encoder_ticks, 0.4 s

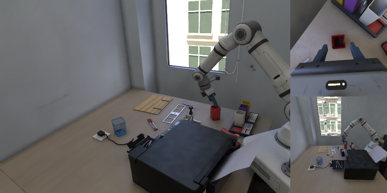R joints -21 39 101 -27 55 137, 560 105 130, -5 -42 -91, -99 12 0, 65. Torso joints 485. Base. Camera -523 786 785, 88 -19 -43, -26 -96 -9
1806,2494,3195,1740,2679,3606,65,485,0,0,2048

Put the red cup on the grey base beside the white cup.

1937,2418,3294,2044,2478,3267,65,485,0,0,2048
